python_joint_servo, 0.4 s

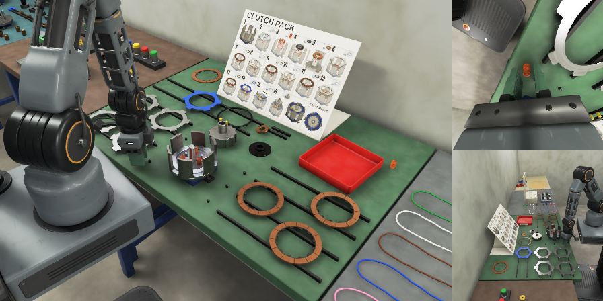R joints -35 31 141 1 8 76, 285 159 26, 1 1 -100, 67 74 1, 24. Torso joints 577. Base. Camera -58 -631 703, 50 60 -62, 77 -64 -1
arm.servo_j([-0.614, 0.533, 2.466, 0.012, 0.134, 1.333])
arm.gripper.move(0.024)
torso.move(0.577)
base.move(0.000, 0.000, 0.000)

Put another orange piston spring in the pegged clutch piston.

arm.servo_j([-0.615, 0.533, 2.465, 0.011, 0.134, 1.344])
arm.gripper.move(0.009)
